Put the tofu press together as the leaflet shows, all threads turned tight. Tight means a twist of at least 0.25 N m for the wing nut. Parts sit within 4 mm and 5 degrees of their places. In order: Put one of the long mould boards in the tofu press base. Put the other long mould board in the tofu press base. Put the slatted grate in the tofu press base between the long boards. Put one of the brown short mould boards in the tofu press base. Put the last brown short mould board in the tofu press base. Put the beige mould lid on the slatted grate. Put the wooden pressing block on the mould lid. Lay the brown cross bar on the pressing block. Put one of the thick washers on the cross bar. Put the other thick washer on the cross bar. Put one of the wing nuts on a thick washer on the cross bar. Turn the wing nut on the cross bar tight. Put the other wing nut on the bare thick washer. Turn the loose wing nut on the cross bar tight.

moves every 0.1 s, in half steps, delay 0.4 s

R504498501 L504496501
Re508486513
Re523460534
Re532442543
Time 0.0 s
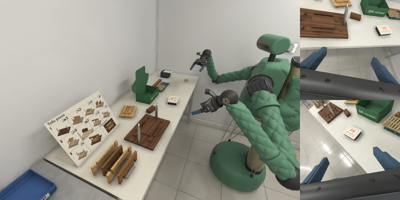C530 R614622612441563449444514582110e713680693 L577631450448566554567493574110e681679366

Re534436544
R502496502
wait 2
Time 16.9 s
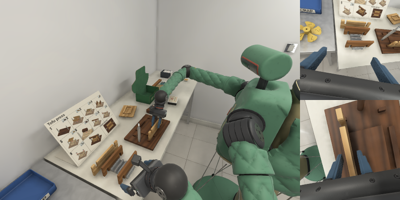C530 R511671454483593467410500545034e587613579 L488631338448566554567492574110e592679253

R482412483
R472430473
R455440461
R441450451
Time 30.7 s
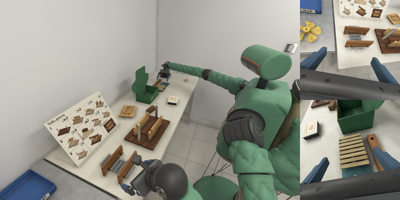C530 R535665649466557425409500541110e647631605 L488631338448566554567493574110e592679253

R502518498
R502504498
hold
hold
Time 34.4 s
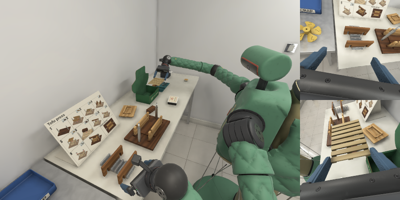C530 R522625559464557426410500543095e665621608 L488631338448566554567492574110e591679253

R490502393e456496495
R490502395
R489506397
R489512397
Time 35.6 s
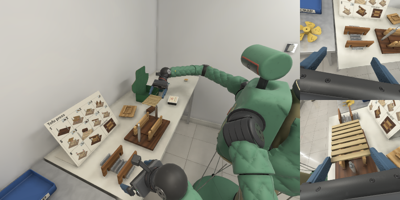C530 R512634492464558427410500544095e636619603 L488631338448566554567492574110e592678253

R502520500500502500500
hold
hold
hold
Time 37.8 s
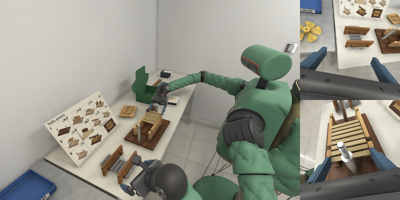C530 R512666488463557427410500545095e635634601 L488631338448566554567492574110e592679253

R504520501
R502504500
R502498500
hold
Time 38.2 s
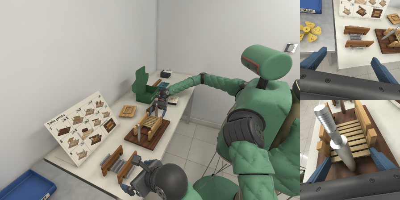C530 R512676488463558427410500545095e635638601 L488631338448566554567492574110e592679253

R502496500500502500515
hold
hold
hold
hold
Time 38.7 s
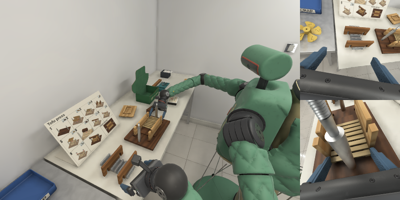C530 R512678488463558427411500545095e635640600 L488631338448566554567492574110e592679253

hold
R504468501
R504436501
R502410500
R502402500e489456504
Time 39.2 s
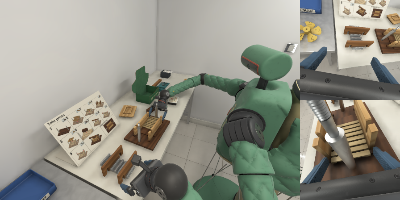C530 R512678488463558427411500545110e635640600 L488631338448566554567492574110e592679253

R500398498e484450502
R499400496502498500460e482448501
R498420490507498497460
R495448481511500494460
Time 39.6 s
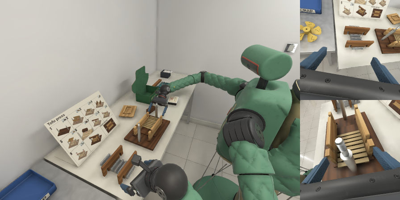C530 R512664488463558427411500545110e635635601 L488631338448566554567492574110e592679253

R490482472515500492460
R485510467520500491460
R482526459524500487460
R479532452530500486500
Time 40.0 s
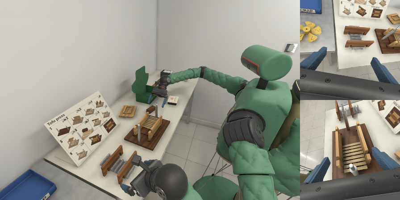C530 R511645486464561429411500545093e631623602 L488631338448566554567492574110e592679253

R478534448533500485500
R480534448533500485500
R479536452533500485500e404446439
R481540455530498486500e405456433
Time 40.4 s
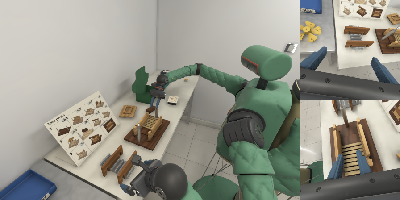C530 R507648478470574440411500545030e619613598 L488631338448566554567492574110e592679253

R485552465524500489500e422482442
R492564474517500493500e442506457
R498564490e464522472
R500556498e482526487
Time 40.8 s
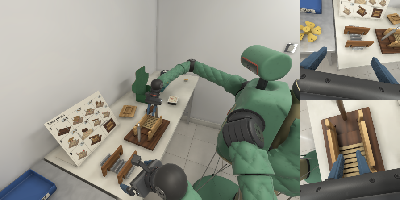C530 R502657467480589460410500544030e598601586 L488631338448566554567492574110e592679253

R502538500500500500500e487524492
R504522501
R504516501
R502514498
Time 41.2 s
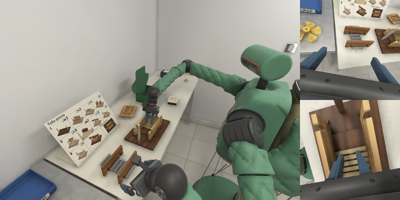C530 R499671462485594469410500544030e586600577 L488631338448566554567492574110e592678253

R496506487
R489500476
R486500470
R487500468
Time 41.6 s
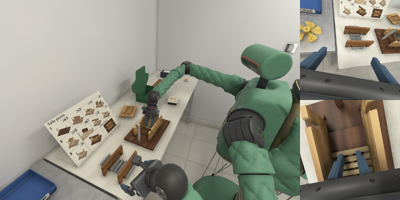C530 R499677462485594469410500544030e585604577 L488631338448566554567492574110e592678254

R487500466
R487500468
R488500470
R491500476
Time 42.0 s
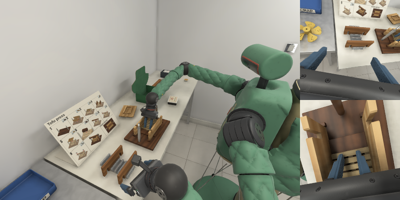C530 R497677457485594469410500544030e581604574 L488631338448566554567492574110e592678254

R496500485
hold
hold
hold
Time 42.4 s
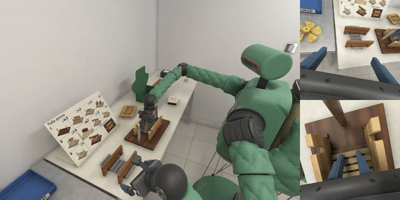C530 R494677451485594469410500544030e576605569 L488631338448566554567492574110e592678254

R501500496
R499500494
hold
R502500498
hold
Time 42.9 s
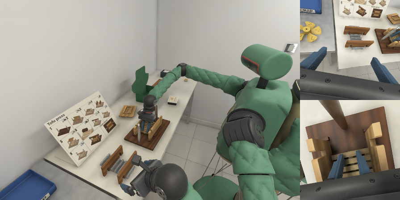C530 R493677449485594469410500544030e574605567 L488631338448566554567492574110e592678253

hold
R502470498e495486493
R502438498e499464494
R502412498
R499400496
R494400489
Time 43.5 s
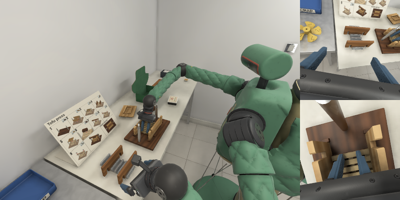C530 R493677449485594469410500544030e574605567 L488631338448566554567492574110e592678254

R487410480500500500504
R480424469
R474436460
R467450452498500502500
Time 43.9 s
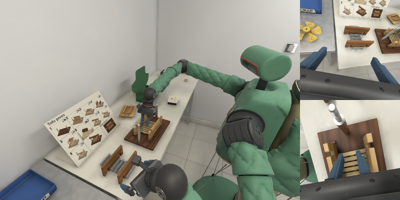C530 R492661448485594469410500544030e575595566 L488631338448566554567492574110e591679253

R464466444e456488443
R457480435e448490429
R451488426
R447502421
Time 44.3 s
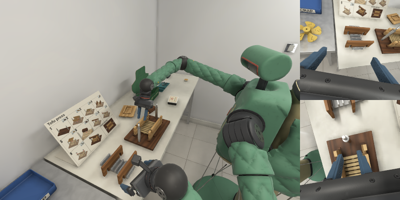C530 R487644442485594469410500544034e571588560 L488631338448566554567492574110e591679253

R445512421498500502500
R445520421
R447522421497500504500
R447526421
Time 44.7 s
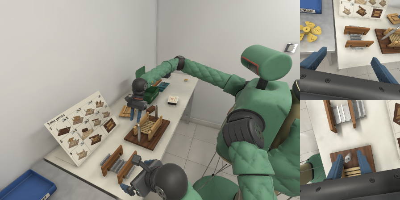C530 R477640428485594468410500544034e561585547 L488631338448566554567492574110e592678253

R447528423
R447536421
R452540430498500502500
R465542448
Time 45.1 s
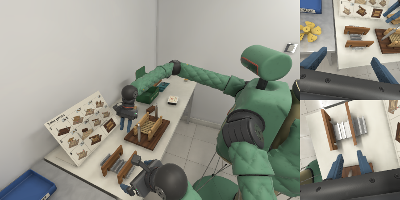C530 R465644410485593467410501544034e550589529 L488631338448566554567492574110e591678253

R479538468
R492524487
R501506496
R502496502500500502500
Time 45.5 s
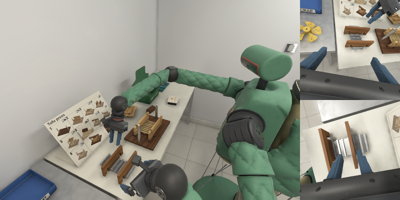C530 R453652393485593466410501544034e542596510 L488631338448566554567492574110e591678253

hold
R504502503
R507524509
R509548518500498500500
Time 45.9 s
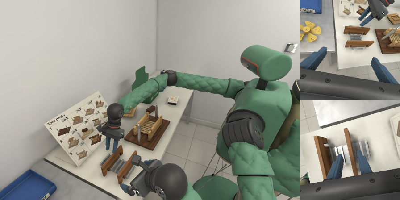C530 R450658389484593466410501544034e540599505 L488631338448566554567492574110e591678253

R510554516
R507542507
R505536505
R505532505
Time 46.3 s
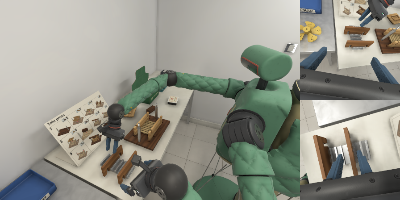C530 R450660390484593466410500544034e540600506 L488631338448566554567492574110e591678253

R506520503
hold
R502496500
hold
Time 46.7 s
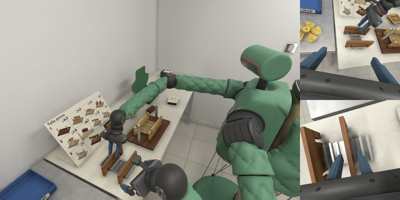C530 R451671392484593466410500543034e540606508 L488631338448566554567492574110e591678253

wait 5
R502496500500500500466
hold
hold
R504496501
hold
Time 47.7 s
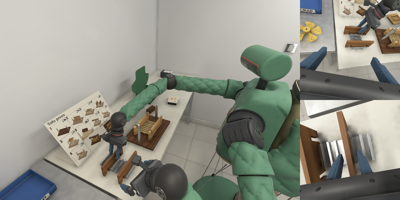C530 R451674392484593466410500543034e540608508 L488631338448566554567492574110e591678253

hold
R502480500
R502452500e498478488
R501438508500504502500
